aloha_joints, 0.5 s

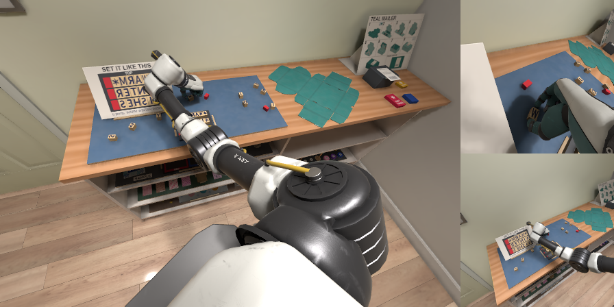R joints 54 11 50 -29 -85 90, 639 -444 33, 21 -1 -98, -7 -100 0, 14, tips 15 27 124, 15 68 125, 7 43 74, -10 40 66, -22 39 59. Torso joints 267. Base. Head -47 52. Camera 92 -59 567, 33 -45 -83, -73 -68 7
[0.939, 0.189, 0.872, -0.509, -1.485, 1.566, 0.15, 0.015, 0.027, 0.124, 0.015, 0.068, 0.125, 0.007, 0.043, 0.074, -0.010, 0.040, 0.066, -0.022, 0.039, 0.059, 0.267, 0.000, 0.000, 0.000, -0.821, 0.909]

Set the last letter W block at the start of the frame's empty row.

[0.939, 0.189, 0.881, -0.509, -1.494, 1.561, 0.07, 0.015, 0.031, 0.124, 0.015, 0.063, 0.125, 0.007, 0.044, 0.074, -0.010, 0.040, 0.066, -0.021, 0.039, 0.058, 0.267, 0.000, 0.000, 0.000, -0.820, 0.909]
